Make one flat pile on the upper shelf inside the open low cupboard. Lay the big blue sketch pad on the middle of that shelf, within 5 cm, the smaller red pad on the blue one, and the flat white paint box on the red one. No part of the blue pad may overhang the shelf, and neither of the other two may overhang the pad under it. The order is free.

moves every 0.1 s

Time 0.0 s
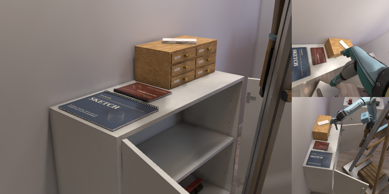C521 R521511543500600500494500600096t515488623i521606624m504606625r487607622l472604602e620445518

R501499499
R500502500t500503501i500497501m500496500r500496500l500497501
R499508500500501499500t500507501i500493501m500493500r500493500l500495503
R496519500t500510501i500490501m500490500r500490500l500493504
R493532500499502498500t500511500i500490500m500490500r500490500
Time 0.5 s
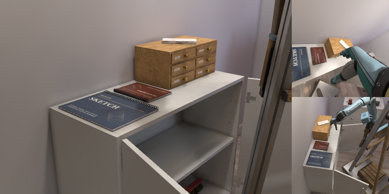C521 R521514543501600500495500600088t515495624i521598626m504599625r488599622l472600605e619446518

R490545501498503497500t500510500i500491500m500489500r500490500l501494503
R487555502498504496500t500510500i500490500m500489500r500490500l501493503
R486562502498505495500t500510500i500490500m500489500r500489500l500491503
R485566502498505495500t500511500i500489500m500490500r500489500l500490501
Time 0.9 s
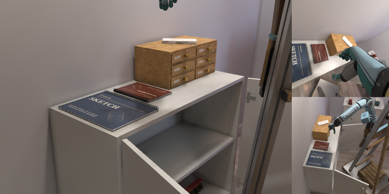C521 R517531544505600498499502600062t515508624i521585626m504585625r488586622l473590609e609451519

R485567501497505495500t500511500i500489500m500490500r500489500l500490500
R485567501497504495500t500510500i500494500r500495500l500491500e457533516
R485567501498504495500t500502500i500495500m500495500r500495500l500496500e457536520
R486567502498504495500t500502500i500496500m500496500r500496500l500495500
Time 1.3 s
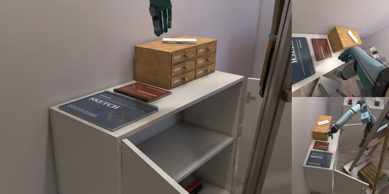C521 R511553544511599494505505600041t515519624i521575626m504575625r488576622l473578609e595461523

R486567502498505495500t500500499i500498500m500499500
R487567502498505496500t500509498i500495499m500498499
R488568502498504496500t500501500i500499500m500499500
R489568501498503496500t500501501i500499500
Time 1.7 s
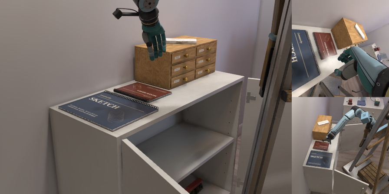C521 R507576545516598491510507599033t515524623i521570625m504572625r488573622l472575609e581475526

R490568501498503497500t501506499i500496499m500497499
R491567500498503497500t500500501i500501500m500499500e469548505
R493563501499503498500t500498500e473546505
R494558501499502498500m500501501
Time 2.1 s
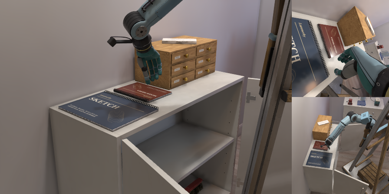C521 R504598545520597488514509599032t515523624i521571625m504571625r488573622l472575609e571490528

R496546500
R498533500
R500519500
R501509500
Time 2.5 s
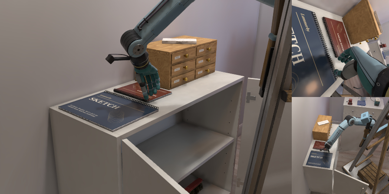C521 R502612545521597488515509598035t515522624i521571625m504572625r488573622l472575609e566500528

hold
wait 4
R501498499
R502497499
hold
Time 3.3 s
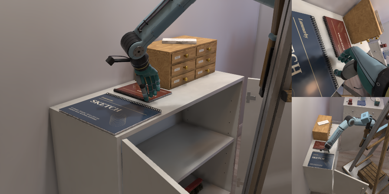C521 R502612545521597488515509598035t515522624i521571625m504572625r488573622l472575609e566500528

hold
hold
R502499496
R503499492
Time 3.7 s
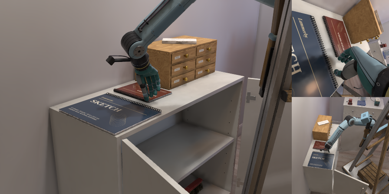C521 R503612545521597488515509598035t515522624i521571625m504572625r488573622l472575609e566500528

R505498486
R506498482
R506498482500501500500
R505499485
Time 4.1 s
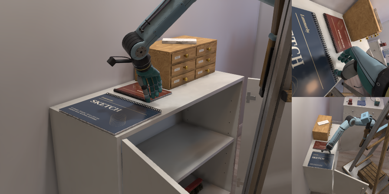C521 R504612540521597488516509598035t515522624i521571625m504572625r488573622l472575609e566498525

R503499491
hold
hold
hold
R500504500
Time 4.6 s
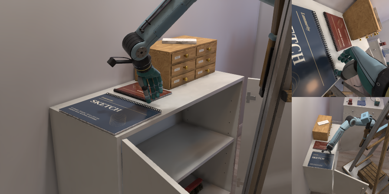C521 R505612538521597487516509598035t515522624i521571625m504572625r488573622l472575609e566498524

R499510501
R498517503
R497521504500499500500
R497517504500497500500
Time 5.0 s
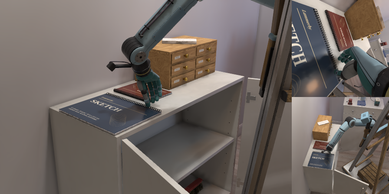C521 R504617539521597487516509598035t515522624i521571625m504572625r488573622l472575609e564502524

R497512502500494500500
R499506500500490500500
R500506499500485500500t502501501
R501505499501482500500t503501501e503493500
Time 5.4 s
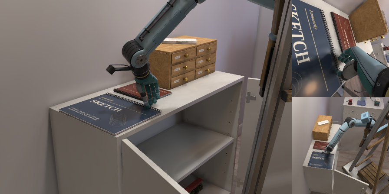C521 R502618540522597489506510599036t513521624i521571625m504572625r488573622l472575609e564503524

R502505499501481500500t503502501
R503506499501480500500t503502501
R503506498501480500500t503503501
R504506498501482500500t502503500
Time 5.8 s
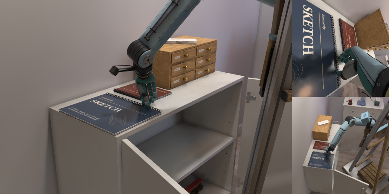C521 R502618540523597493484511598036t516520625i521572625m504572625r488572622l472575609e566499525

R505507497502484499500
R511507493502488499500t500503500
R517507487
R523507481502495500500t499502500
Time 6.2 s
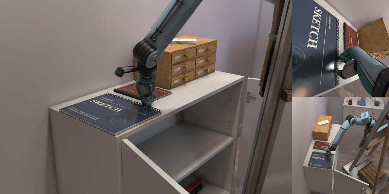C521 R503618538524597497470510595032t519526624i521574626m504572625r488573622l472575609e567495524

R528507477t496498501i501497500
R531508474501497499500t494493502
R531508474t493490502i501494499
R528508477501497499500t492488502i501492499
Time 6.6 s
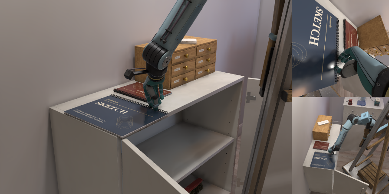C521 R511618532523597498468510594028t520531623i521576626m504572625r488573622l472575609e570490519

R523508481t491486502i501492499
R516508487t490486502i501492499
Rt490485502i501493499
Rt490486501i501493499
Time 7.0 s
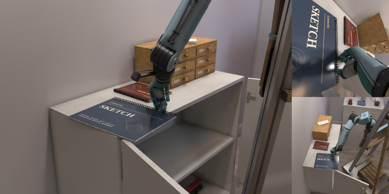C521 R515618528523597499467509594032t516524624i521572625m504572625r488572622l472575609e571488516

R505507496500499499500t492487500
Ri500495499
Rt498495500
R503501497t500494500i500501499m500504500r500504500l500504500
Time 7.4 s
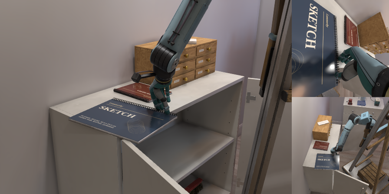C521 R516619528524597498467510594042t509514624i521570625m504572625r488573622l472575609e571489516

R503496497t502491500i500506500m500508500r500508500l500507500
R502485498t503488499i500511500m500511500r500510500l500509500e506490503
R500472501t504491499i500515500m500511499r500511500l500509500e511483514
R496467510500498501500t504496500i500514500m500511500r500511500l501508500
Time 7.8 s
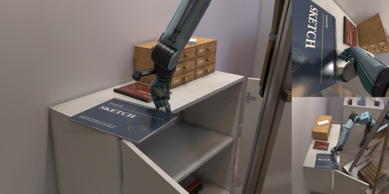C521 R516615527524597499466510594064t512503624i521582625m504583625r488583622l472585609e572486517

R491472522499496502500t503496501i500512501m500511500r500511500l501507498
R483481536498493503500t502494500i500510500m500511500r500510500l500508497
R477490549497491503500t500492500i500509500m500510500r500510500l499510496
R472495557496489504500t500494500i500507500l500506498
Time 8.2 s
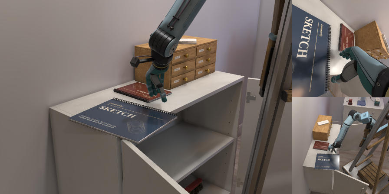C521 R511608537522598498460511591086t515496624i521597625m504597625r487597622l472596606e575482525

R471498562496488505500l500503499
R470498564496488505500l500502499
R470498565496488505500
R470499565496489505500
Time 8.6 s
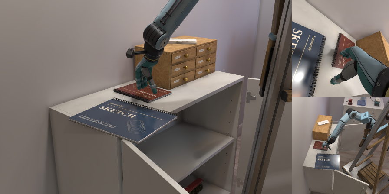C521 R501608558518598496448513584092t515493624i521601626m504600625r487601622l472600605e576485539

R470499564496488506500e505519549
R469499564496488506500e506524551
R469498564496488506500e507528553
R472499560497489505500e507531550
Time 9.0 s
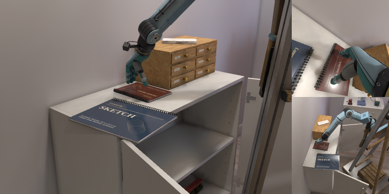C521 R491608579513599494436513575092t515493624i521601626m504600625r487601622l472600605e578493555

R476499552497491505500
R482502539498493504500
R488506525
R494507513499498502500
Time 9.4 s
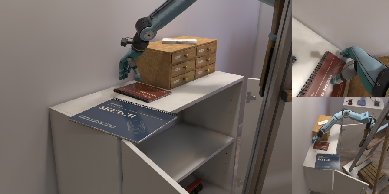C521 R483609594510599492429513569092t515493624i521601626m504600625r487601622l472600605e580502567

R498505505500499501500
hold
hold
hold
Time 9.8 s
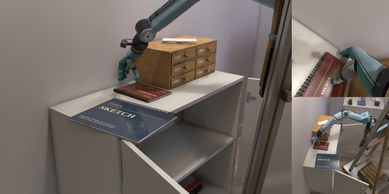C521 R483610595509599492428512568092t515493624i521601626m504600625r487601622l472600605e579504568

hold
hold
hold
R500499498
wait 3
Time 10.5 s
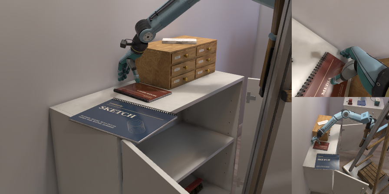C521 R483610595509599492428512568092t515493624i521601626m504600625r487601622l472600605e579504568

R501503499
R500509499
R500517499
R501521498
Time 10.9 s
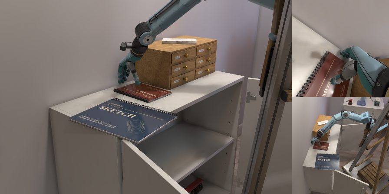C521 R482614595509599492428512568092t515493624i521601626m504600625r487601622l472600605e578506568

R506517494
R512510489
R521504482
R527500476
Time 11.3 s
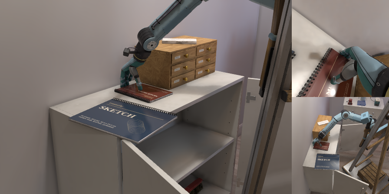C521 R486618591509599492428512568093t515493624i521601625m504601625r487601622l472600605e577505566

R532499471e503468478
R534499470i500499500
R535499469
R535499470
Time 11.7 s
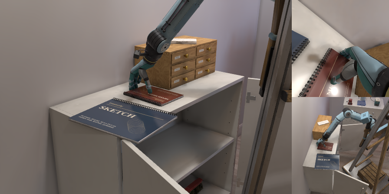C521 R497618581508599492428512568093t515493624i521601625m504601625r487601622l472600605e578494557

R535499470i499499500
R535499470
R534499470m500498500e500479459
R533499471
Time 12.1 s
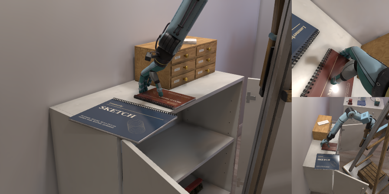C521 R508618572509599492428512568092t515493624i520600625m504601625r487601622l472600605e577486543

R527499477
R520499483
R512499490i501500500
R506499495
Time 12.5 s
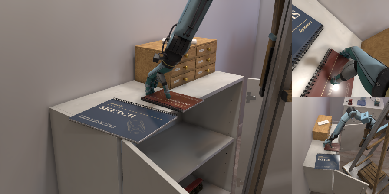C521 R514618566509599492428512568092t515493624i521600625m504600625r487601622l472600605e578482538

hold
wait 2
R501499499m500500501
Rm500501500
R500496500
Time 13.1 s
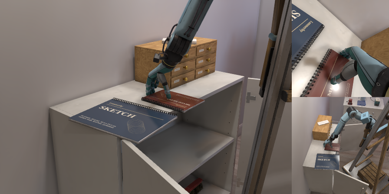C521 R514618566509599492428512568092t515493624i521600625m504600626r487601622l472600605e578482538

R499492501e501496492
R497480503e504489487
R497467505500502501500
R499452506501506501500
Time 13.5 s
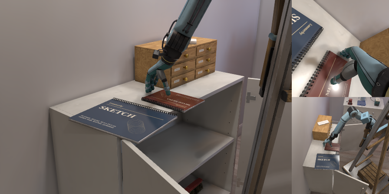C521 R513613567509599492428512569092t515493624i521600625m504601625r487601622l472600605e580479535

R504441507501510501500
R509434505501513501500
R511430504501515501500
R513430506502516501500
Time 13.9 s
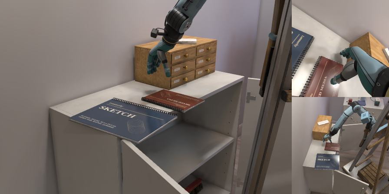C521 R515593569506600492438510578092t515493624i521600625m504601625r487601622l472600605e592466538

R514431511502517501500
R517436520502518501500
R521444531502519501500
R525456543502519501500
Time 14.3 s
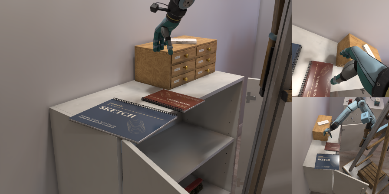C521 R520571575503600494455507589092t515493624i521600625m504601625r487601622l472600605e604456537

R527470552502518501500
R528483559502517501500
R529493563502516501500
R529498564502515501500
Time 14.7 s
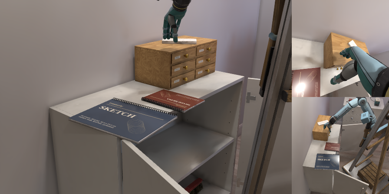C521 R529564594501600496474504596092t515493624i521600625m504601625r487601622l472600605e609454541

R529501565502514501500e503507524
R528502564502514501500
R528502565502515501500
R528503564502515501500
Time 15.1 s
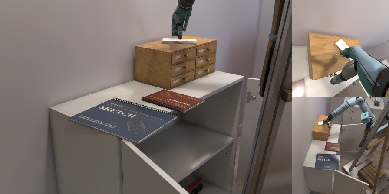C521 R538565616499600497490503599092t515493624i521600625m504601625r487601622l472600605e610456549

R528502565502515502500
R527502561502514502500
R525502556502512501500
R520503545502510501500
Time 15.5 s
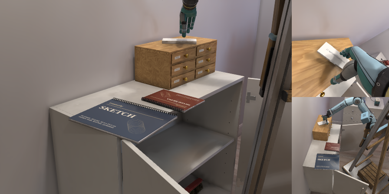C521 R547566636497600499506501600092t515493624i521600625m504601625r487601622l472600605e609461557

R515504532501507500500
R509504518501504500500
R505502508
hold
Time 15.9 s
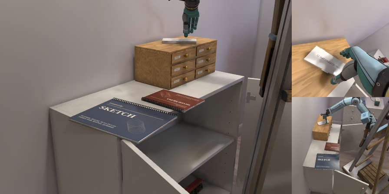C521 R550567645497600500513500599092t515493624i521600625m504601625r487601622l472600605e609463561

hold
hold
R500503499
R500507499
R500515499
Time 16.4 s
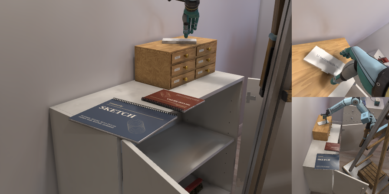C521 R550569645497600501513500599092t515493624i521600625m504601625r487601622l472600605e608464561

R501520499
R501520499
R501515498
R501509498
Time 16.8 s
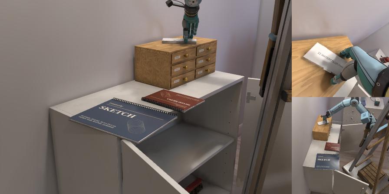C521 R551575645497600501513500599092t515493624i521600625m504601625r487601622l472600605e605466562

hold
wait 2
Rt500502500i500498500m500498500r500499500l500498501
Rt500506500i500494500m500495500r500496500l500496502
Rt500508500i500492500m500491500r500492500l500493503
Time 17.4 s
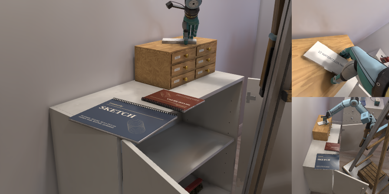C521 R551576645497600501513500599087t515496624i521597625m504599625r488599622l472598606e604467562

Rt500510500i500490500m500490500r500490500l500492503
Rt500510500i500490500m500489500r500490500l500491502
Rt500511500i500490500m500489500r500490500l500492501
Rt500505500i500495500m500494500r500490500l500493500
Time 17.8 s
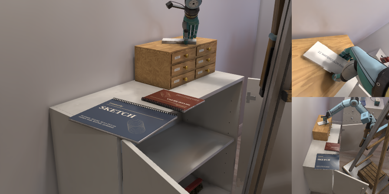C521 R551576645497600501513500599066t515505624i521585625m504587625r487588622l472586609e604467562

Rt500506500i500499500m500499500r500500499l500498500
Rt500518500i500494500m500499500r500499500
Rt500529497i499489499m500496499r500498500
R500498500t500530496i499487499m500493499
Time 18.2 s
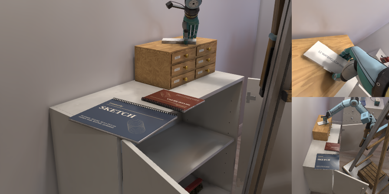C521 R551576645497600501513500599064t516508625i521585625m504588625r487588622l472584609e604467562

R500494500i500485499m500491499l500499500
R501489500i500484499r501496500l500498500
R501480499
R501474499
